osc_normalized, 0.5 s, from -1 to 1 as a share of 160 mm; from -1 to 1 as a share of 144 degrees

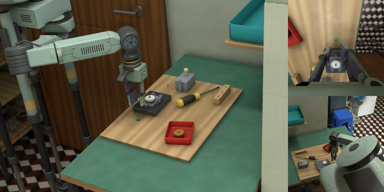R 626 -89 93, 0 0 -100, -100 2 0, 28. Base. Camera 1503 -1283 1008, -49 70 -52, 85 52 -11

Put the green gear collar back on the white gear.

[-0.001, -0.066, -0.081, 0.000, 0.000, 0.000, 0.54, 0.000, 0.000, 0.000]
